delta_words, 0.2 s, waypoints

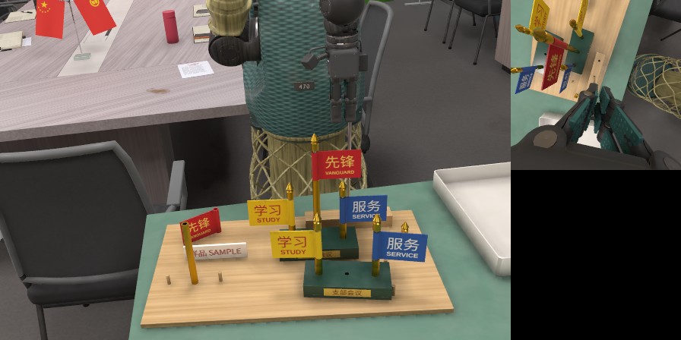R 148 469 1078, 0 100 0, 1 0 100, 6. Base. Camera 765, -4 48 88, 100 8 0

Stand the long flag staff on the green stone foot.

R right 10 up 38 near 7 tipaway 0 close 6 B500500500
